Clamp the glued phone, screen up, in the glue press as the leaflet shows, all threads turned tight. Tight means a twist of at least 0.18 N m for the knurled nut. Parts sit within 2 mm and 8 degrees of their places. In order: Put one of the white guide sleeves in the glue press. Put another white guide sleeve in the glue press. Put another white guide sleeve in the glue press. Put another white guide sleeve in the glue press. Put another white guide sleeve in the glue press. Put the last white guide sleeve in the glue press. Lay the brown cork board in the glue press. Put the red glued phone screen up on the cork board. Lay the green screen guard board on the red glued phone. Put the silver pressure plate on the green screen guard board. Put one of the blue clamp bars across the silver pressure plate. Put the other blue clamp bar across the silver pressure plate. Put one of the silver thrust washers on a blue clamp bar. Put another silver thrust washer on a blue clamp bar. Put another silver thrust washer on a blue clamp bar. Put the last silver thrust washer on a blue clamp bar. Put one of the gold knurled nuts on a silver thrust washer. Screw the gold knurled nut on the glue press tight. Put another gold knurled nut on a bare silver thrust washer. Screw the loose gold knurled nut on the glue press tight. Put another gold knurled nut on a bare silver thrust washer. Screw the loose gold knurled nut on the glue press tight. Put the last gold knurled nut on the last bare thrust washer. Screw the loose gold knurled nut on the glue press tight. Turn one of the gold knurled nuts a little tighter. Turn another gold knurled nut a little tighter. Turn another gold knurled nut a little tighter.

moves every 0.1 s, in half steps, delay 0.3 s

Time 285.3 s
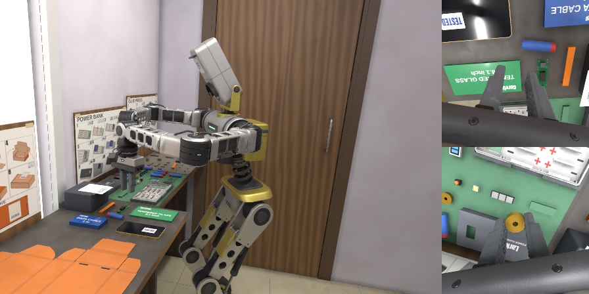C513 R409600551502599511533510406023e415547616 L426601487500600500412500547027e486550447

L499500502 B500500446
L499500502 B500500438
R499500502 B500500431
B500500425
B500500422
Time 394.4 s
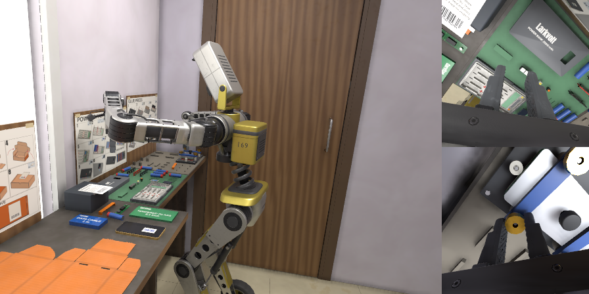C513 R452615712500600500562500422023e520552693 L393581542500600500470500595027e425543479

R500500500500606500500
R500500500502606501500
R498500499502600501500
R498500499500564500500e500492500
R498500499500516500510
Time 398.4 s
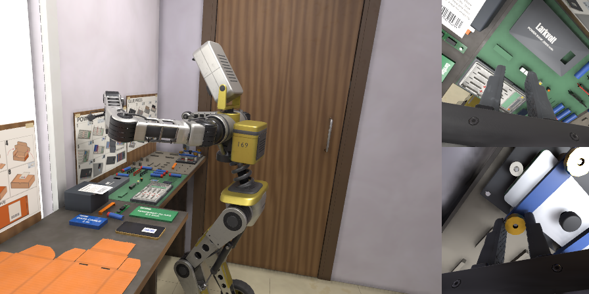C513 R452615713500600500562500422025e521553693 L393581542500600500470500595027e425543479

R497500501502606501500
R497500501501606503500
R497500501501600503500
R497500501500564500500
R497500501500524500500
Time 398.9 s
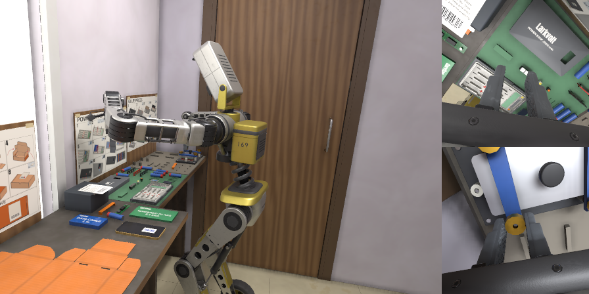C513 R452615712500600500470500405025e521553693 L393581542500600500470500595027e425543479

hold
hold
R497500501502456501510
R497500501502412501507e500496500
R500500500500394500500 Le499502502
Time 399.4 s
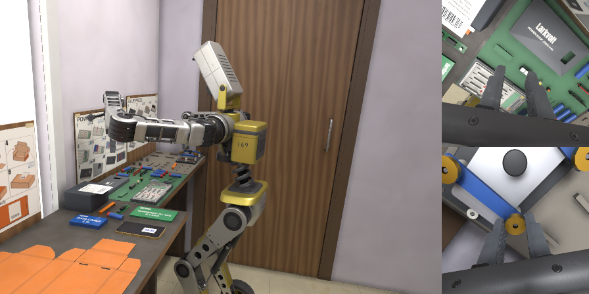C513 R452615712500600500429500429025e521553693 L393581542500600500470500595027e425543479

R502500501500394500500e502494501
R502502501500394500500
R499498502500394500500
R500500500500394500500
R500500500500394500500
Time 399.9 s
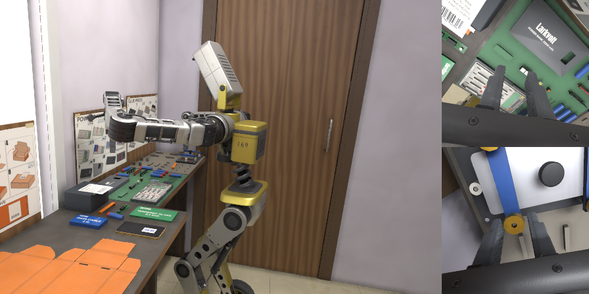C513 R451616712500600500491500400032e521553693 L393581542500600500470500595027e425544479

R500500500500394500500
R500500500500394500500
R500500500500394500500
R500500500501392498500
R502500501501394498500e500492500
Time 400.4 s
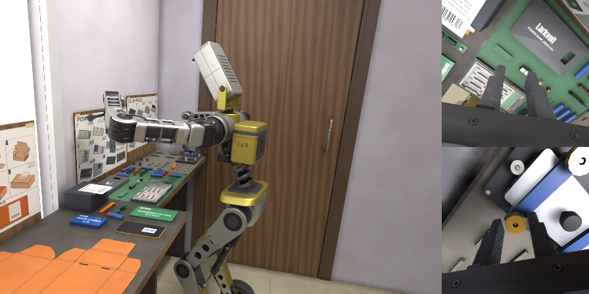C513 R451615713500600500577500436032e521553693 L393581542500600500470500595027e425544479

R500500500500394500500
R500500500500394500500
R500502500500394500500
R500500500500394500500
R500500500500400500500
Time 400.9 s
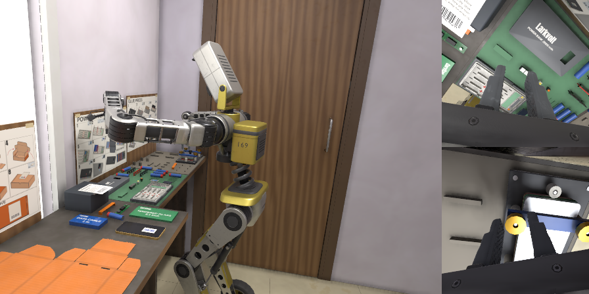C513 R451615713500600500596500528032e521552693 L393581542500600500470500595027e425543479

R500500500501436498500
R500500500501484498484
R500500500500540500500
R500500500499582502500
R500500500500602500500
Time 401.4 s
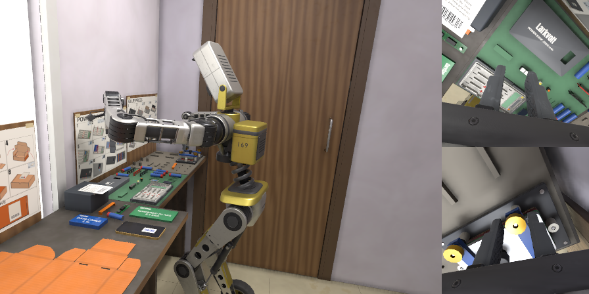C513 R452615713500600501542500591032e521553693 L393581542500600500470500595027e425543479

R500500500500606500500
R500500500500606500490e500492500
R498500499499606502500
R498500499499606502500
R498500499499606502500
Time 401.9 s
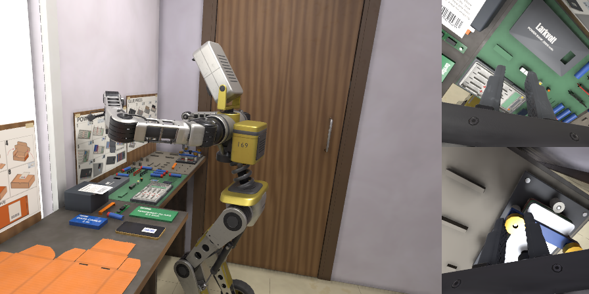C513 R452615713500600501589500545023e521553693 L393581542500600500470500595027e425543479

R498500499500608500500
R498500499500608500500
R498500499500606500500
R498500499502606501500
R498500499502606501500
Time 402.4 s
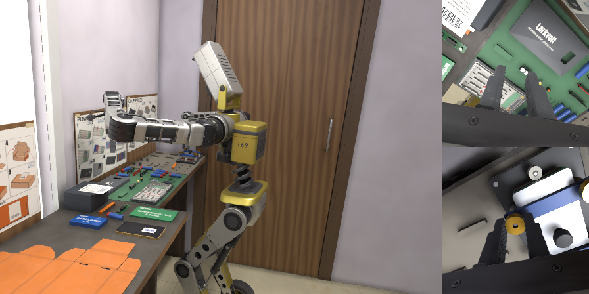C513 R452616713501600500587500451023e520553693 L393581542500600500470500595027e425543479

R497500501501606503500
R497500501501606503500e502492501
R497500501500606500500
R497500501500606500500
R497500501502600501500
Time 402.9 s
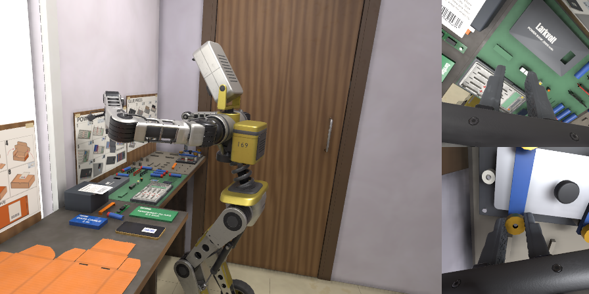C513 R452616713500600500509500400023e521553693 L393581542500600500470500595027e425543479

R497500501502564501500
R497500501502516501510
R497500501502458501509
R500500500500414500500
R502500501500394500500
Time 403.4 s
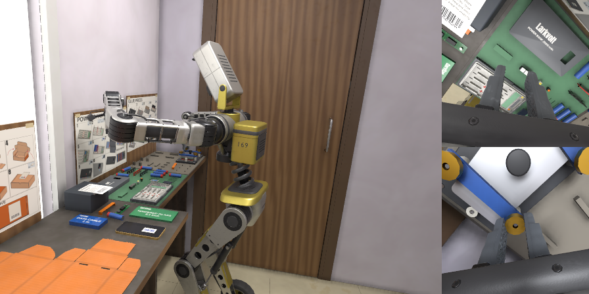C513 R452616712500600500431500428023e521553693 L393581542500600500470500595027e425543479

R502500501500390500500
R502500501500390500500
R500500500500390500500
R500500500500388500500
R500500500500388500500e497494501
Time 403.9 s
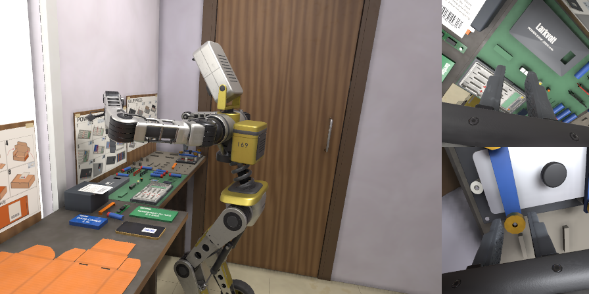C513 R451616713500600500494500400032e521553693 L393581542500600500470500595027e425543479

R500500500501390498500
R500500500500390500500
R500500500500390500500
R500500500500390500500
R500500500500388500500
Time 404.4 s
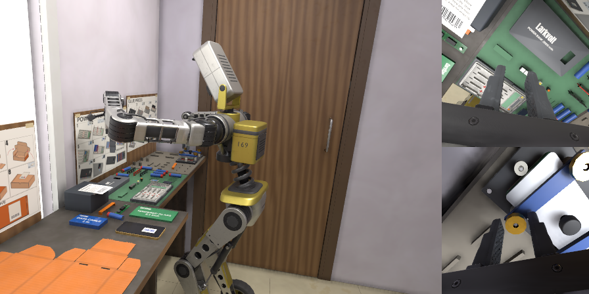C513 R451615713500600500581500442032e520553693 L393581542500600500470500595027e425543479

R500500500500396500500
R500500500500434500500
R500500500500482500484
R500500500500538500500
R500500500500578500500e497496501
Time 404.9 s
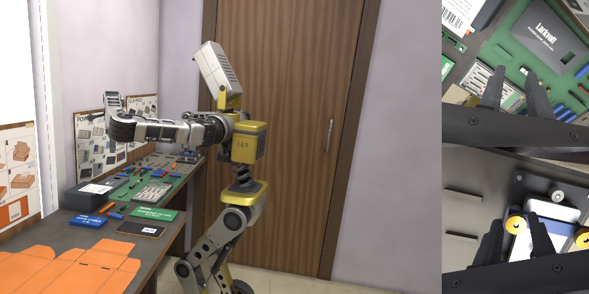C513 R451615713500600500593500537032e521553693 L393581542500600500470500595027e425543479

R498500499500596500500
R498500499500600500500
R498500499500600500500
R498500499500600500500
R498500499500602500500
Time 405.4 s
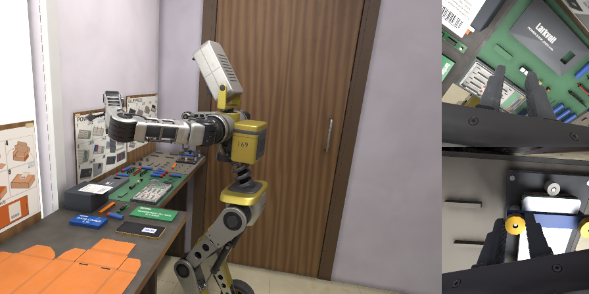C513 R452615713500600500600500502025e521553693 L393581542500600500470500595027e425543479

R499500502500602500500e500494500
R499500502500602500500
R499500502502602501500
R500500500502602501500
R500500500500602500500
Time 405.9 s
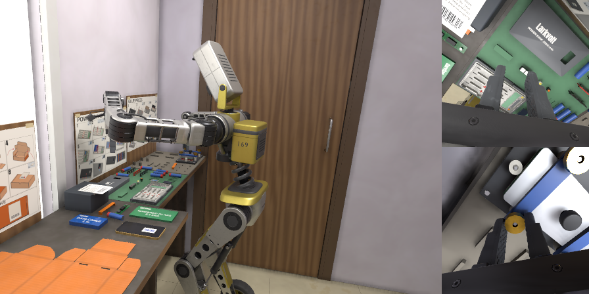C513 R451616712500600500562500422024e520553693 L393581542500600500470500595027e425543479

R502500501499602502500
R500500500500596500500
R500500500500562500500
hold
R501500498500504500500
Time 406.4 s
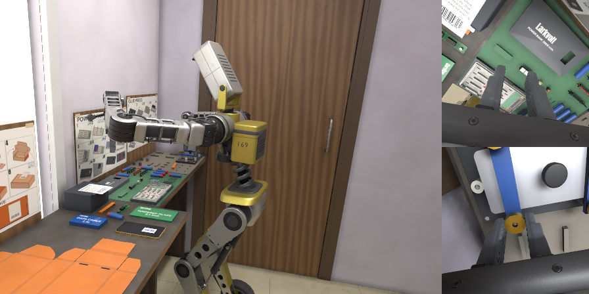C513 R451616713500600500476500403025e521553693 L393581542500600500470500595027e425543479

hold
R501500498500500500490
R501500498500506500500
R501500498500530500500
R501500498500552500500
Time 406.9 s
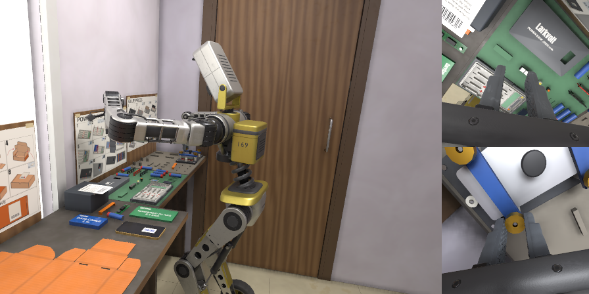C513 R451616713500600500451500413023e521553693 L393581542500600500470500595027e425543479

R500500500500542500500
hold
R500500500500506500500
hold
R500500500500498500510
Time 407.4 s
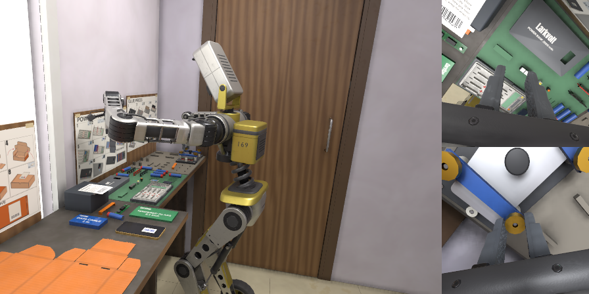C513 R452616713500600501431500428024e521553693 L393581542500600500470500595027e425543479

R500500500500464500508e497494501
R500500500500428500500
R500500500500408500500
R500500500500404500500
R500500500500404500500
R500500500500406500500
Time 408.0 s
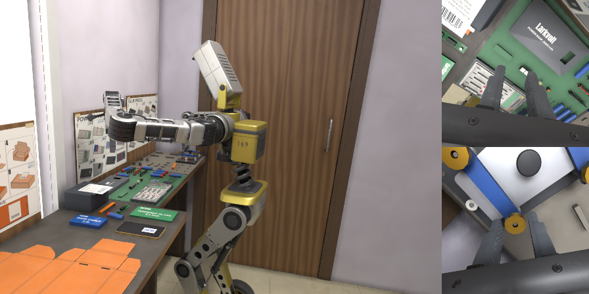C513 R451615713500600500452500412032e521553693 L393581542500600500470500595027e425543479

R500500500500406500500
R500500500500404500500
R500500500501404498500
R500500500501410498500
R500500500500442500500
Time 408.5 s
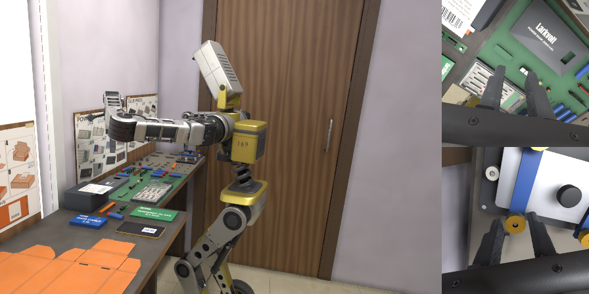C513 R451616713499600500536500407032e521553693 L393581542500600500470500595027e425543479

R500500500500486500484e499490502
R500500500500538500500
R498498499500580500500
R499498502499600502500
R499498502499604502500
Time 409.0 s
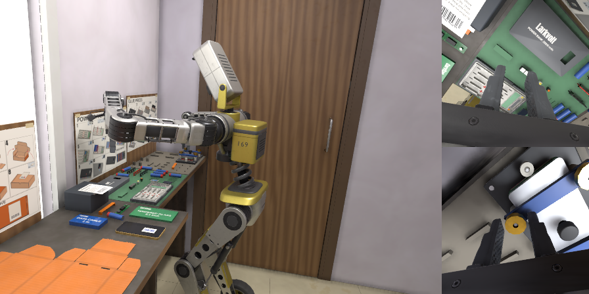C513 R452616713500600500582500443024e521553693 L393581542500600500470500595027e425543479

R500500500500604500500
R500500500500602500500
R500500500500602500500
R500500500500598500500
R500500500500564500500
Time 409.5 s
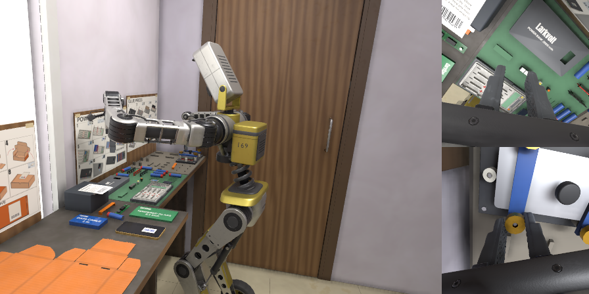C513 R451616712500600500513500401024e521553693 L393581542500600500470500595027e425544479

R500500500500526500500
hold
hold
R501500498500528500500
R501500498500552500500
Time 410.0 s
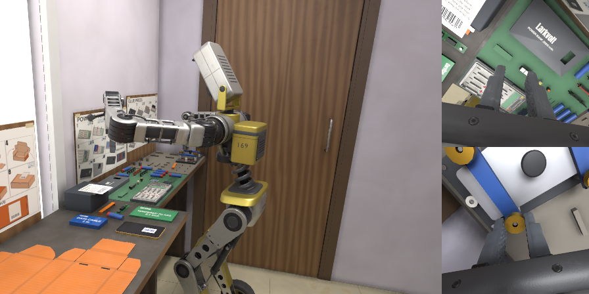C513 R451616713500600500450500413024e521553693 L393581542500600500470500595027e425544479

R500500500500540500490
hold
R500500500500506500500
hold
hold
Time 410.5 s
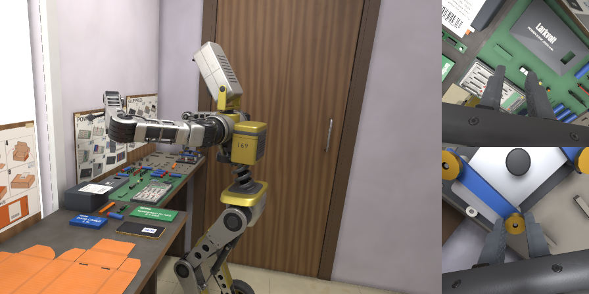C513 R452616713500600500432500427024e521553693 L393581542500600500470500595027e425544479

hold
hold
R498500499500502500510
hold
R500500500
hold
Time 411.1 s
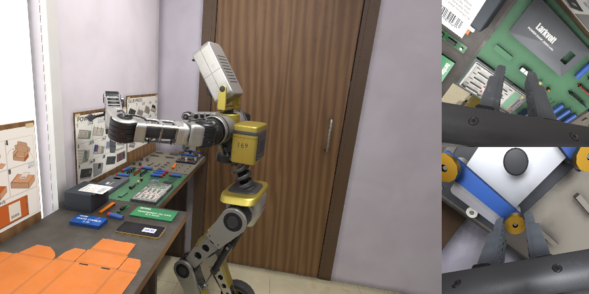C513 R452616713500600500430500428023e521553693 L393581542500600500470500595027e425544479

R502494501
R500482500
R506470499500496500500
R517466497500490500500
R531472494500482500500
